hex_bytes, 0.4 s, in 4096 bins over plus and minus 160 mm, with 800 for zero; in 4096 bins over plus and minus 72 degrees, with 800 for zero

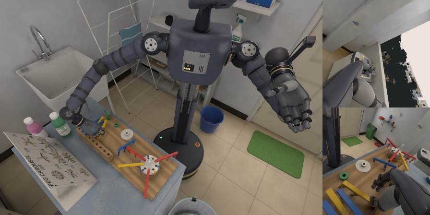R -356 903 580, 5 98 20, 94 2 -34, 16, tips 14 31 125, 24 63 126, 6 63 126, -10 40 66, -21 40 59. L 339 346 298, -68 -4 -73, -68 -33 65, 96, tips 15 12 123, 21 -106 124, 4 -106 125, -13 -107 122, -28 -104 102. Base. Camera 1003, 2 76 65, 100 -2 0

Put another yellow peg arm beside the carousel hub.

80A7AA88780680D7CCD41800800800800800800800800800800800800800800800800800800800800800000800800800800800800800800800800800800800800800800800800
